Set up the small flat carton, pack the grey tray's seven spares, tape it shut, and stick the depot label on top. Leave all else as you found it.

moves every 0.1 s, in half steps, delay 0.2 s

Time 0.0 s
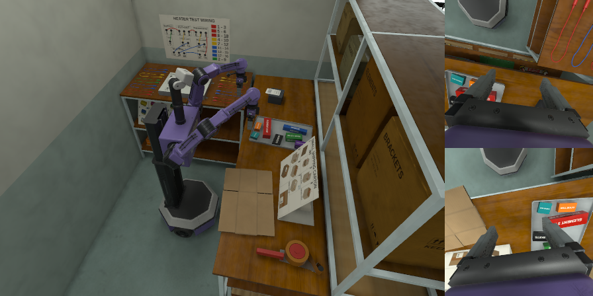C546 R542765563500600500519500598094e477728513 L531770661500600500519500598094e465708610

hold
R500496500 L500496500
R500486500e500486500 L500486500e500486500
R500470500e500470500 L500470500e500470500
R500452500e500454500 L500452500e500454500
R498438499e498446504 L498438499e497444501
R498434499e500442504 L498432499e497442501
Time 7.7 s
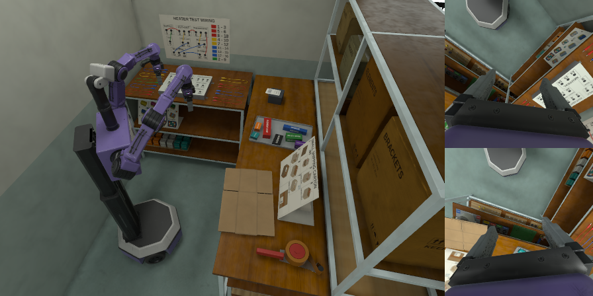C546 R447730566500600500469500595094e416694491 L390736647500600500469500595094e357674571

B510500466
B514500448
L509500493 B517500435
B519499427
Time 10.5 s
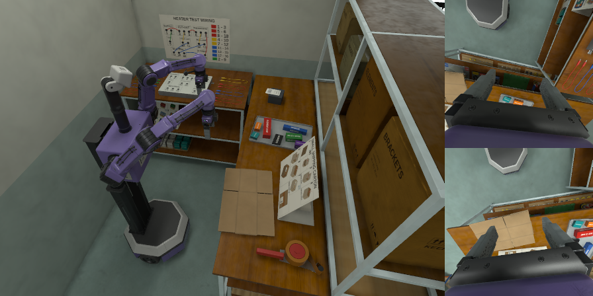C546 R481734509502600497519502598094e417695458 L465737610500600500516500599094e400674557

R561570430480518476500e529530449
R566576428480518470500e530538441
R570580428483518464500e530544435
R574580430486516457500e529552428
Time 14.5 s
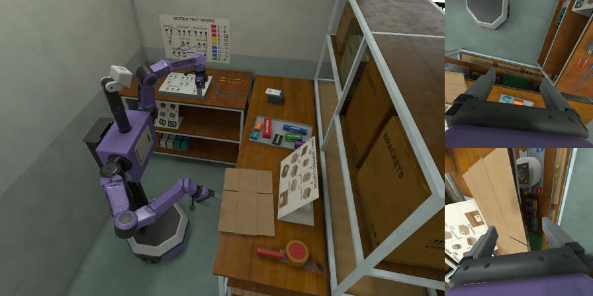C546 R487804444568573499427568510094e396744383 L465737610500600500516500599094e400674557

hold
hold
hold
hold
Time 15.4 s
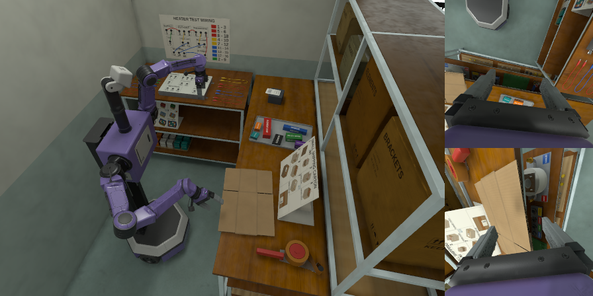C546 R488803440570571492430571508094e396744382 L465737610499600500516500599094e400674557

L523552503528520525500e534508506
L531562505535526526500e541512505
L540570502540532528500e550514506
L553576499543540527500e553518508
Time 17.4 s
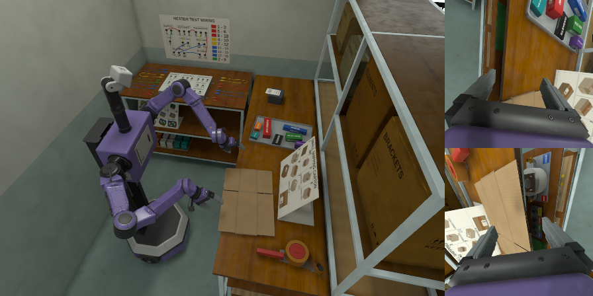C546 R488803440570571492430571508094e396744382 L521797531558580516580447472094e440698565

L470466308458558486500e525536517
L470460339462548488500e521532518
L470458369468540488500e518528514
L474462399474530491500e514524513
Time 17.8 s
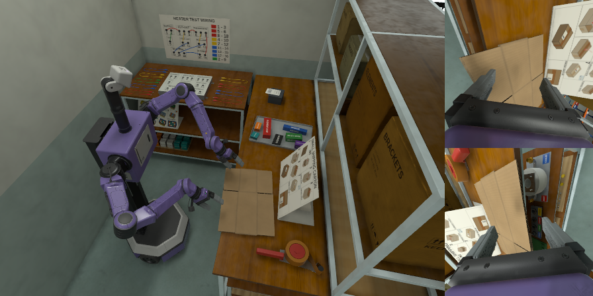C546 R488803440570571492430571508094e396744383 L518794498563574478564434461094e445704567

L480468430481522494500
L486480457486514496500
hold
L498496490496504498500
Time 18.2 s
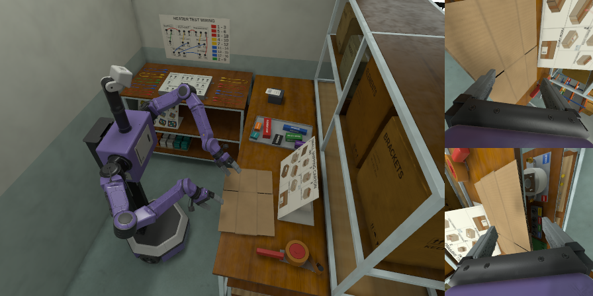C546 R488803440570571492430571508094e396744383 L514789482561567458554426461094e447708569

L499498497
hold
hold
R500500500500500500460 L500512500500500500460
R500500500500500500460 L500530500500500500460
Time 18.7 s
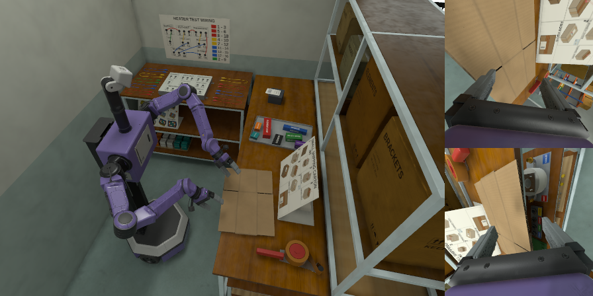C546 R488803440570571492430571508094e396744383 L514788480561566455553424461094e448709569

R500500500500500500460 L500558500500500500460
R500500500499498502466 L500578500500500500460
L499576502500500500460
L499562502500500500484
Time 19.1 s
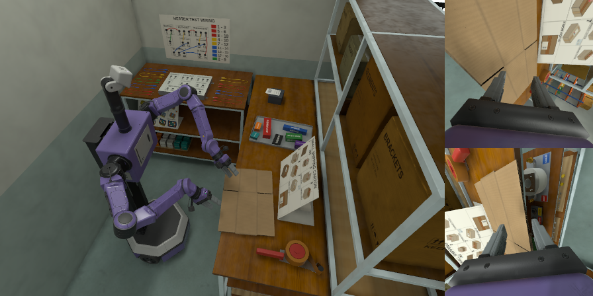C546 R488803440570571492430571508054e396744383 L513791480561566455553425461046e449711569

R500500500500500500500 L499538502
hold
hold
hold
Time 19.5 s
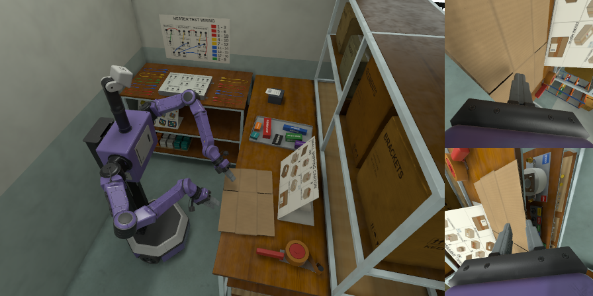C546 R488803439570571492429570507030e396744382 L514802480561566455553425461000e452719569

hold
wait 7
R513526501 L508530497
R523550501 L515556496
R532562501 L517568496
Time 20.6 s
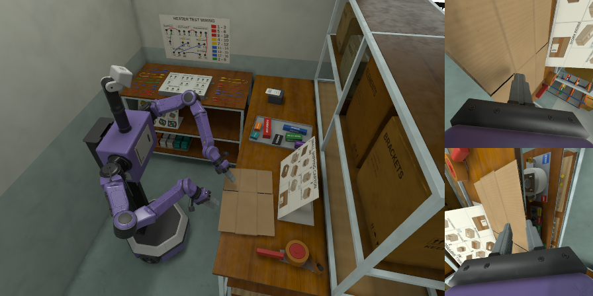C546 R488803439570571492429570508030e396744382 L514803480561566455553425461000e452719569

R533556499 L514560497
R529538498 L504544500
R525520498e514514508 L498530499
R521508496 L497516501
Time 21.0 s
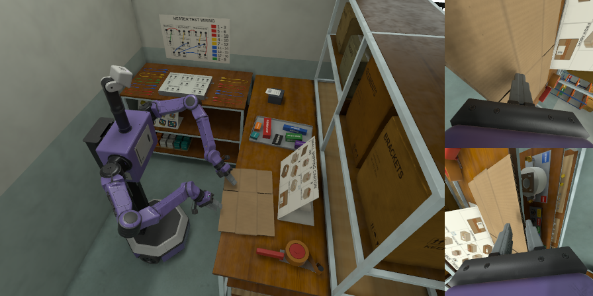C546 R492811440570571492429570508030e400746385 L516811480561566455553425461000e454726567

R522500499
R519490497
R514474497 L497510501501502503500
R519446497
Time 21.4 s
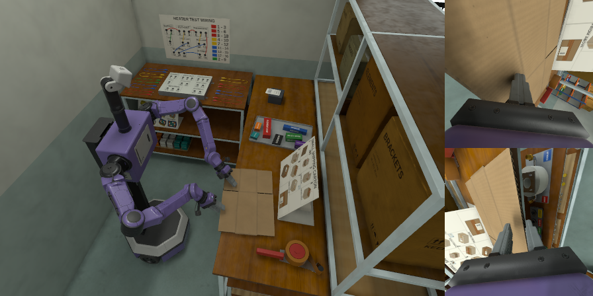C546 R496813439570571492430571508030e402748386 L516814479561565455552424461000e455729567

R530422496
R548412495
R559412495
R556430496
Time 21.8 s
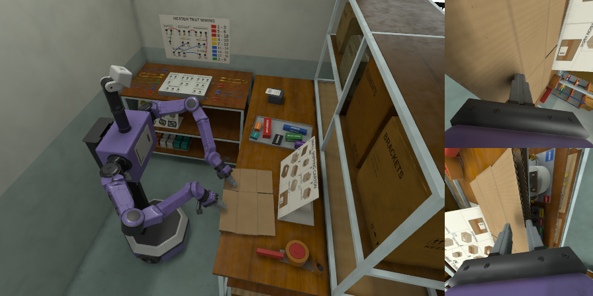C546 R498808439570571492429570508031e403745386 L516814479561565455552424461000e455730567

Re515488511
R499500502500500491500
R463540506500500485500
R448566508501496477500
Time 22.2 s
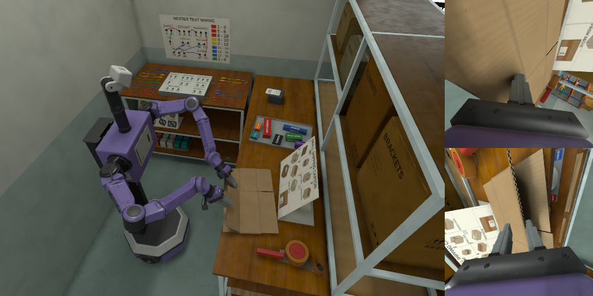C546 R505797438569571492429570507031e406740388 L516814480562565455552424461000e455730567

R454574511506492472500
R483560508510486472500
R510544507513482475500
R532526503512480481500
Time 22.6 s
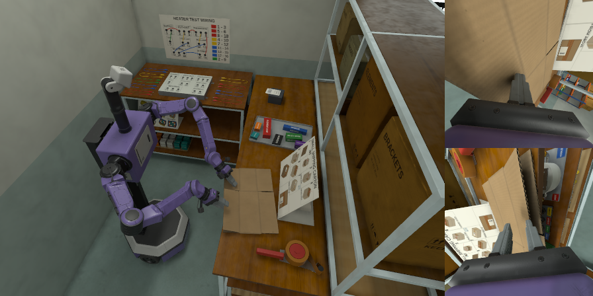C546 R500804439576564493436577507030e401745385 L516814480561565455552424461000e455730567

R536514503510482487500
R529506499
R517502501503492497500
hold
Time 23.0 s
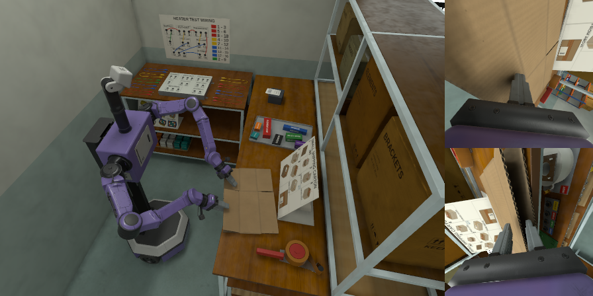C546 R502810440583555504445583506030e399750384 L516814480561565455552424461000e455730567

hold
hold
hold
R506502496498502495500
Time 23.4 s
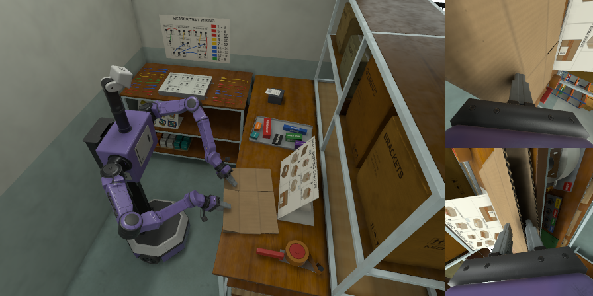C546 R504810440584554508445584506030e399750384 L516814480561565455552424461000e455730567

R513502495493504491500
R516502494490504489500
R518502495490504489500
hold
hold
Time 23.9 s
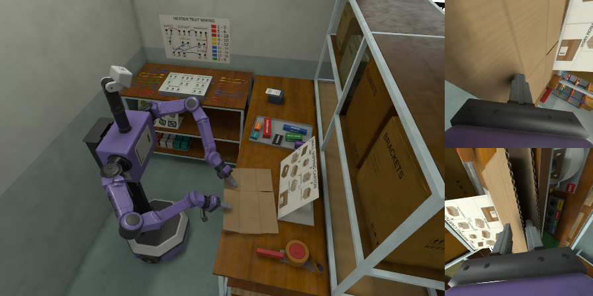C546 R506810439586551506448586504030e400751385 L516814480561565455552424461000e455730567

hold
hold
hold
hold
